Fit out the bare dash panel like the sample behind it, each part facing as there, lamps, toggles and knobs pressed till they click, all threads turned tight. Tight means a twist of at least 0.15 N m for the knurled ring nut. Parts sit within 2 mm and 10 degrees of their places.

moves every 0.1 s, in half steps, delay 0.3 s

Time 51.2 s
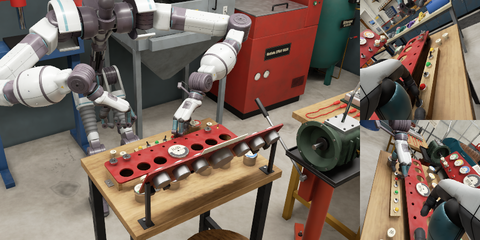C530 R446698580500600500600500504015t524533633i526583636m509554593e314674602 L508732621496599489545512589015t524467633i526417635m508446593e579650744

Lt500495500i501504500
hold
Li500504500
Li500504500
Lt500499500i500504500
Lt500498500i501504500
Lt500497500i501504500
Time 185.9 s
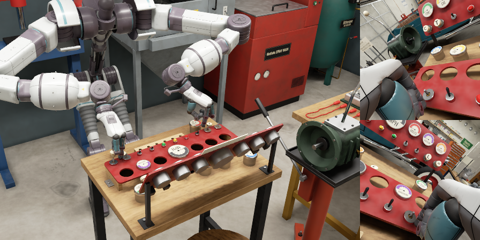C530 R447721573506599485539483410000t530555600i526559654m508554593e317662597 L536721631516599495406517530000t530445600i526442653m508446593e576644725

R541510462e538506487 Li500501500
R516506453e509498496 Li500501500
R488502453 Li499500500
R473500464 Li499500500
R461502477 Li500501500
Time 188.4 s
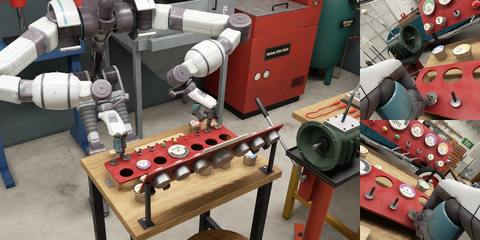C530 R448722573506599486540484410000t530555600i526558653m508554593e318662597 L538721629516599495406517530000t529446600i526440654m508446593e576644724

R513502506i499502501 L509502490
R512502504i499503501 L509502490e498494494
R512502502 L506502489
R513502499 L504502488
R513502499i499503501 L504502488
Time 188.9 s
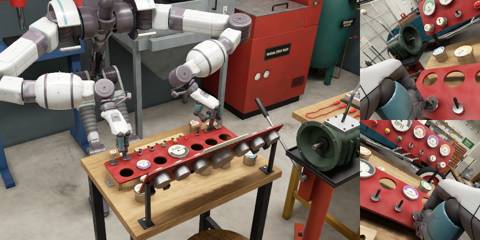C530 R450722575507599486540484410000t530554600i526558653m508554593e320663596 L540721627516599495406517530000t529446600i526440654m508446593e576644725

R514502499i499504501 L503502486
R514502497 L501502487
R512502493 L499502487
R510502492i499505501 L497502488i500502499
R509502490 L497504488
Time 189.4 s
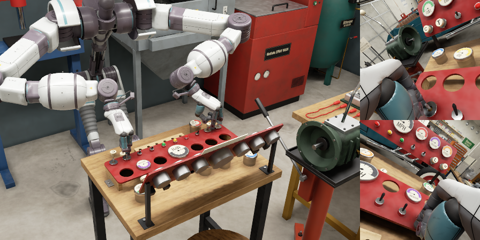C530 R454722575507599486540484410000t530554600i526558653m508554593e324664595 L541721624516599495406517530000t529446600i526439654m508446593e575643723

R508500488i499506502 L496504489
R507500486e509494494 L496504489i500501500
R507502484i499506502e509492494 L493504488
R505502485i499506502 L491504488i500502499
R502500484 L492502490i501503499
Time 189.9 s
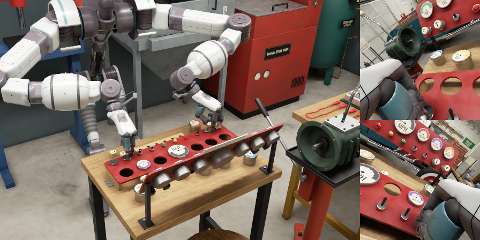C530 R457722574507599486540484410000t530554600i526559653m508554593e327664594 L541721622516599495406517529000t529446600i526439654m508446593e575644721

R500500485 L491502493
R498500484 L491502493e498492490
R498502484 L488504492i500503499
R496502484 L488504492i500504499
R492502486i499502500
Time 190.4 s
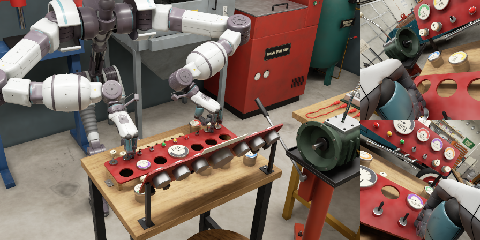C530 R458721571507599486540484410000t530555600i526561654m508554593e328663593 L540721620516599494406517530000t529445600i526439654m508446593e574643718

R490502487i499501500 L496502500
R490502487 Li501505498
R488502487
R487502488i499502500 L496502501i501506498
R486502493i500501500
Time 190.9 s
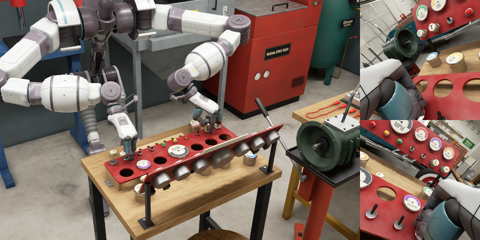C530 R458721568507599486540484410000t530554600i526561654m508554593e327663593 L539721618516599494406517530000t530445600i526439654m508446593e574643716

R487504494
R487504494 Li501506498
R488504496
hold
Ri499500500
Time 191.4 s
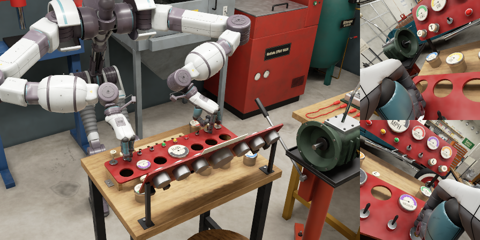C530 R456721566507599486540484410000t530554600i526562654m508554593e325663594 L539721618516599494406517530000t529445600i526439654m508446593e573643716

hold
Ri500499500
R494504500i500498499 Li501506498
R488502498i500497499
R487502499i500497499 Li501507497
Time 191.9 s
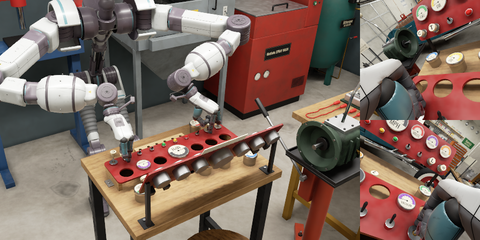C530 R455721565507599486540484410000t530555600i525562654m508554593e324663595 L539721618516599494406517530000t529445600i526439654m508446593e573643716

R487502499i500499500
R487502501i500496499
R486502501 Li501505498
R486500503i501494498 Li500504499
R487500505i501494498
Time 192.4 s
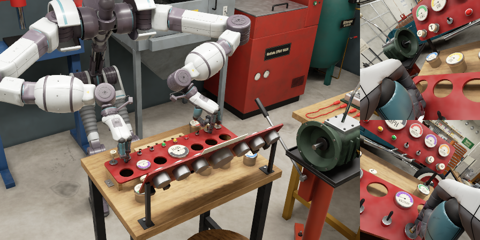C530 R452721565507599486539484409000t530555600i525563655m508554593e322662595 L539721618516599494406517530000t530445600i526441653m508446593e574643716

R490500506i501494498 Li501505498
R490502508i501494498 Li501507498
R491502510
R492502512e492492501
R494502511
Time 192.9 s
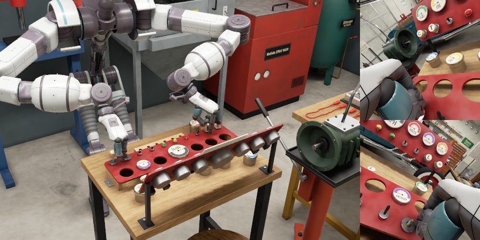C530 R449721565507599486539484409000t530555600i526560654m508554593e319662596 L538721618516599494406517530000t530445600i526440654m508446593e573643716

R496500512
R496500512
R499500513
R501500513
R503500512i500497499
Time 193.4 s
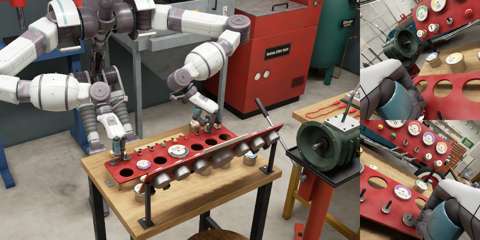C530 R447722568507599486540484410000t530554600i526559653m508554593e317661597 L538721618516599494406517530000t529446600i526441653m508446593e573643716

R504500511 Li501505498
R504500511i500498499
R507500512
R508500510 Li500504499
R507500506i500499500
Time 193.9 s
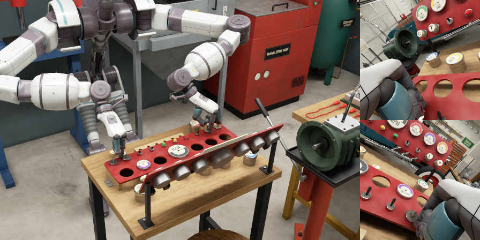C530 R447722571507599486539484409000t530554600i526559653m508554593e317662597 L538721618516599494406517530000t529446600i526441653m508446593e574643716

hold
hold
hold
R501496502i500499500 L501498497
R500488504 L502490495501502502500
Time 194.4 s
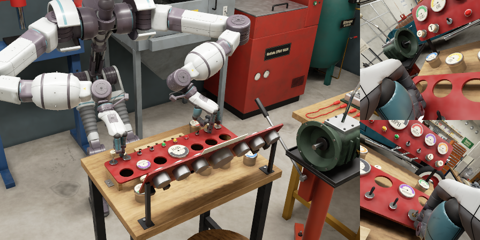C530 R448722573506599486539484409000t530554600i526559653m508554593e318662597 L538721618516599494406517530000t529445600i526441653m508446593e573643716

R503476501i500499500 L503472501502502506500i500504498
R504470494503500501500i499500500 L499458513503500507500i500501500
R516466485508500503500i500501500 L494454524505498513500i499497501
R526466479511500506500e532474483 L493464526506500515500e510478530
R529472480513500506500e534474482 L498480516503500512500i500498501
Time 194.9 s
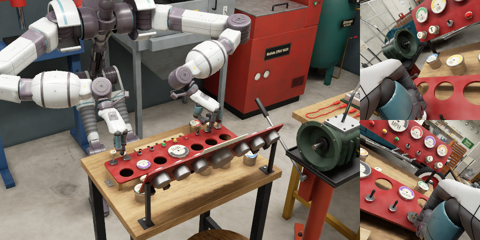C530 R448719573507599486540484410000t530554600i526559653m508554593e317661597 L539717618514599495406515530000t529445600i527445652m508446593e574642717

R524480484510500504500 L500494506
R512492491 Li500501500
R505496496 Li500501500
R499500498500500500500
hold
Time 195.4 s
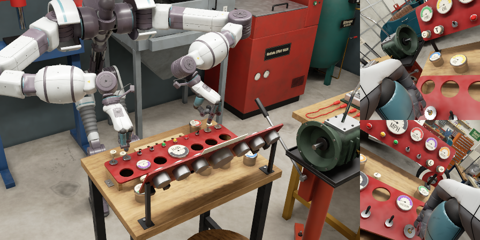C530 R453712569503600495540494409000t530554600i526559654m508554593e324656593 L537711623506600498405506530000t530445600i526439654m508446593e576638723

Li500499500
Lt500499508i498490503
Lt498508532i496467505
R498500501 Lt494537550i496446502
Lt493564541i498444496
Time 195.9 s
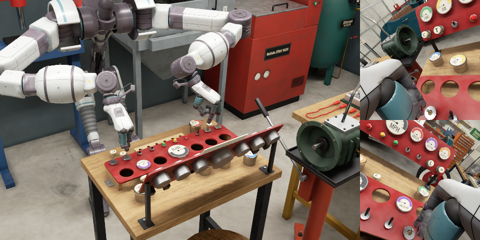C530 R453711569503600495540494409000t530554600i526559653m508554593e325656593 L537711623506600498405506530000t530445600i526440654m508446593e576638723

Lt495556519
Lt498534501i500483496
Lt499513497
hold
Ri500502501
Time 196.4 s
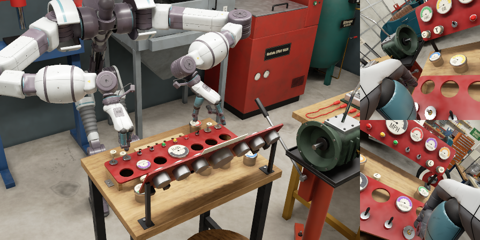C530 R453711569503600495540494409000t530554600i526559653m508554593e324656593 L537711623506600498405506530076t522506654i522373654m508446593e576638723

Rt499501509i498511503
Rt497491534i496534505
Rt494462551i496554502
Rt494440541i498554497
Rt495443517i499539494
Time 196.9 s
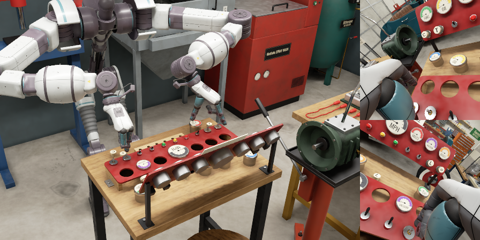C530 R453711569503600495540494409000t529554613i524572657m508554593e324656593 L537711623506600498405506530084t521514652i522372653m508446593e576638723

Rt498468500
Rt499487497
hold
hold
R500502500t500505501i500498501 L500502500t500492502i500502501
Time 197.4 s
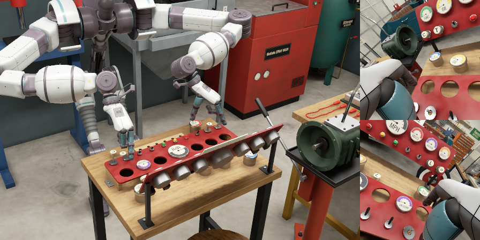C530 R453711569503600495540494409081t522490653i522628653m508554593e324656593 L537711623506600498405506530084t521514652i522372653m508446593e576638723

Rt500509501i500495502 L500504500t500489501i500506501
R500504500t500511501i500492502 L500504500t500487501i500509501
R500504500t500511500i500490501 L500504500t500488500i500510500
R500506500t500510500i500491500 L500506500t500489500i500509500
R500506500t500510500i500493499 L500506500t500489500i500509500
R500506500t500510499i500493499 L500506500t500491498i499510500
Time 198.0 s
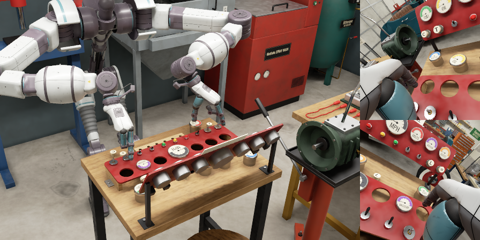C530 R453712569503600495540494409072t522496653i522622655m508554593e324656593 L537711623506600498405506530070t521503653i522379655m508446593e576639723

R500504500t500510495i500492500 L500506500t501490491i500511495
R500506500t501511487i500491495 L500506500t502489483i501511489
R500506500t502511482i501490490 L500506500t502491483i502509485
R500506500i502490485 L500506500t502494489i503508486
R500506500t501506492i502491485 L500508500t500493496i502508492
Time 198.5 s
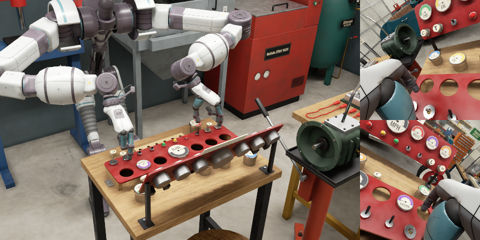C530 R453713569503600495540494409046t522515650i522607655m508554593e324657593 L537713623506600498405506530040t522483648i522399652m508446593e576640723

R500508500t500507498i502491491 L500508500t500494499i502509497
R500508500t500506499i501491496 L500508500t500497499i500503499
R500506500i500497499 L500508500t500496500i500504500
R500506500t500504500i500497500 L500508500t500503499i500504499
R500506500t500497500i500496500 L500506500t500501499i501506498m500500498
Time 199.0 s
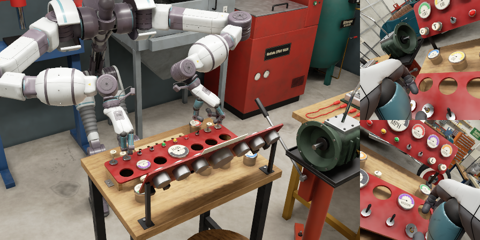C530 R453715569503600495540494409025t524527634i525591636m508554593e324658593 L537715623506600498405506530023t524472634i525412636m508446593e575641723

R500508500t501499499i501493499m500500497 L500506500t500499500i500501500m500499500
R500506500t501500500i500499500m500500499 L500506500t500497501m500500501
R500506500t500501500i500499500 L500506500t500496501m500500501
R500506500t500505499i500497499m500500499 L500506500t500498499i500502499m500500499
R500506500t500502500i500501500m500500501 L500506500t500498500i500499500m500501500
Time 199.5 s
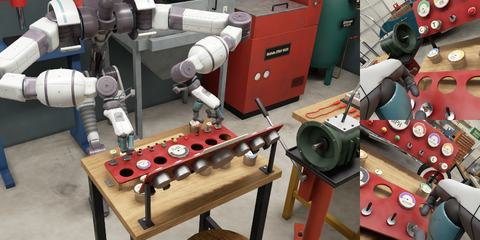C530 R453717569503600495540494409019t524529633i526582635m508554592e324659594 L537717623506600498405506530019t524471633i526418634m508446592e575641723

R500504500t500502500 L500504500i500499500m500500501
R500504500 L500502500m500500501
R500504500 L500504500
R500504500
R500504500 L500504500
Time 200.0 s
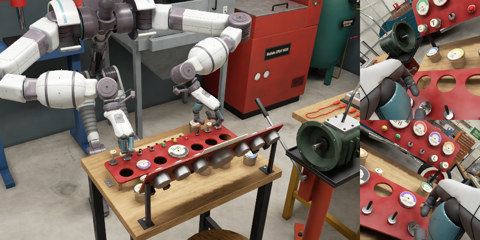C530 R453718569503600495540494409015t524533633i526582635m508554592e325660594 L537718623506600498405506530016t524467633i526417635m508446593e575642722

R500504500
hold
R500502500
hold
hold
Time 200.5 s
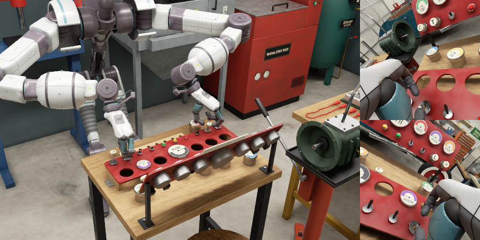C530 R453719569503600495540494409015t524533633i526583635m508554593e325660594 L537719623506600498405506530015t524467634i526416635m508446593e575643722

hold
R500514500 L503514501502500499500e498500494
R500526500 L503526501e497506493
R500532500 L500532500e497512493
R500528500 L498528501e499512496
R500516500 L498516501
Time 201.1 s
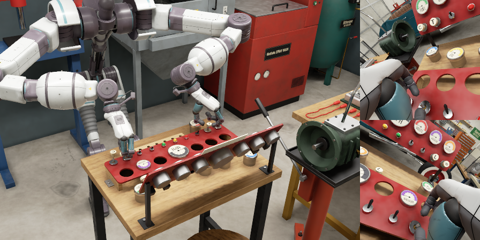C530 R453720569503600495540494409015t524533633i526583635m508554593e325661594 L537720623506600498405506530015t524467634i526416635m508446593e575643722

R500506500
hold
L500500500
Rt500501500i500499500 Lt500498500i500501500
Rt500505500i501495500 Lt500495500i500505501
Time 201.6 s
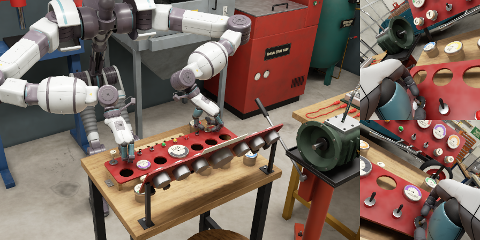C530 R453726569503600495540494409015t524533633i526583635m508554593e325663594 L537725623506600499405506530015t524467634i526416635m508446593e575645721

Rt500508500i501492500 Lt500492500i501508501
Rt500499500 Lt500501500i501510500
Rt500509496i501492496m500500498 Lt501499498i501503498m500500499
Rt502517492i503485491m500499496 Lt501498497m500500497
Rt502517493i503487492 L498502501500502500500t501494498i501505497m500500497
R500500500500510500500t502519492i503484492m500500496 L500500500500512500500t501493498m500500497
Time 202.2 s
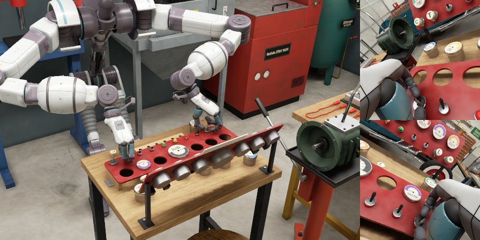C530 R453725569503600495540494409012t524534634i526579636m508554593e325663594 L537725623506600498405506530012t524465634i526421637m508446593e575645721

R500500500500522500500m500500496e523502493 L499500498500522500500t500493498i501507497m500500498
R500500500499528503500t502519492i503483491m500500496 L500500500500528500500t500493498i501508497m500500498
R500500500499530503500t503520491i503482491m500500497 L500500500498530501500t500492497i502508496
R500500500500532500500 L500500500498532501500
R500500500500534500500i502481490m500501498 L500500500500534500500t500491497i502510496m500500499e510488541
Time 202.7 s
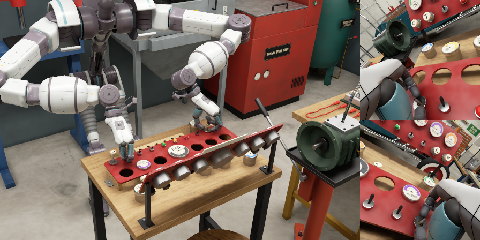C530 R453726569502600495531494405011t524535634i527580636m508554586e328663593 L537725623506600498409506540011t525465633i526420636m509446589e576644725

R500500500500536500500t504521490e539510491 L499500498500536500500
R500500500498534501500 L499500498501534502500
R498500501498528501500t506522489i503480489m500500499 L499502498499528503500t498489496i502511494m500500499
R498500501501520502500 L500502500498520501500
R497500499501516502500t507523489i503479488m500500499 L500502500500516500500t498488495i502512494m500500499
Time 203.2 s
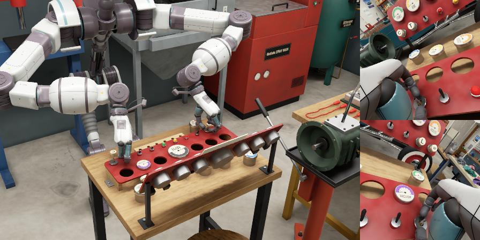C530 R453726569501600495503495400011t521535634i527580636m508555583e337667591 L537725623505600497424506565011t526465634i526420636m509446587e578642735

R498500501500514500500 L500502500500514500500
R498500501500516500500t507524488i503478488 L500502500500514500500t498487495i503514493m500500499
R497500499500516500500 L500502500500514500500
R500500500500496500500t507525488i502477487m500501499 L500500500500498500500
Rt505526487i499478486 Lt498486494i503516492m500500499
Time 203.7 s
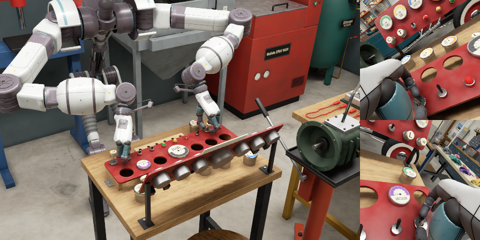C530 R453726569500600494487494401011t521535634i527580636m508555582e342669591 L537725622504600496435506576011t527465634i526420636m509446586e579642740

hold
Rt505527486i500476485m500500499 Lt498485493m500500499
Lt499484493i504517491m500500499
R504500500500502500500t506528485 L500500500
R504500500500512500500 Lt498483493i503518491m500500499
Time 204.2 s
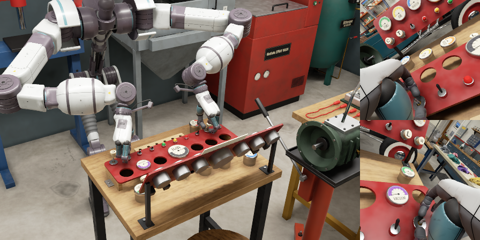C530 R453725569499600494487494401012t524535634i530579636m508556580e341669591 L537725622504600496435506576011t526464634i526420636m509446585e579642740

R504500500500520500500t506529484i501475484m500500499
R504500500500520500500 L500500500500506500500t498482492i502519490
R503500501500514500500 L500500500500508500500i504520489m500500499
R498500501500498500500t511529484 L500500500500498500500
Lt499480491i504521488
hold
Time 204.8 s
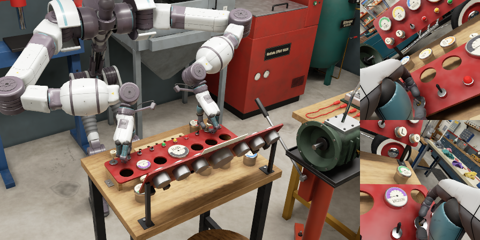C530 R454725569499600495476495403011t519536634i528580636m508556579e346671590 L537725622504600496437506577011t526464634i526420637m509446584e579642740

R498500501
Lt500479490i505522487m500499499
R500500500500500500500
Rt512529483 Lt500478489i504523486
hold
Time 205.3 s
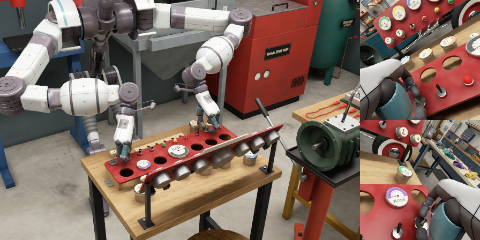C530 R454725569499600495479495402011t520536634i528580636m508556579e344670591 L537725622504600496435506576011t525464634i526420636m509445583e579642739

Lt499477489m500500499
Rt510524488i503478487 L495500498500504500500
R498500501t504510496i500491496 L495500498500514500500t500476488i499523486m500500499
R500500500500504500500t499500500i499500500 L497500497500524500500
Rt497499500i497501500 L497500499500532500500t502475487i502525485m500500499
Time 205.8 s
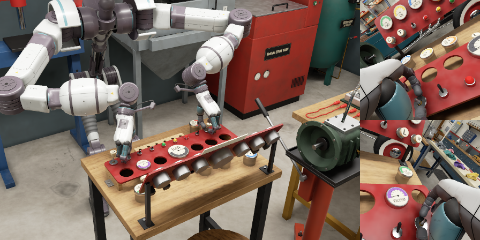C530 R454725569499600495480495402011t520536634i528580636m508556579e344670591 L538725623504600496434506575011t526464634i532420636m509445582e579642739

Rt499499500i499502500 L503500503498532501500
R500500500498502501500t499498500 L503500501498534501500t503474486i506526483
Rt500497500i499504500m500500501 L500500500497534499500e501492530
Rt502498499i499503499m500499506 L500500500499536498500t499473486i506527483m500500499
Rt503499499i499502499m500500507 L497500499500538500500
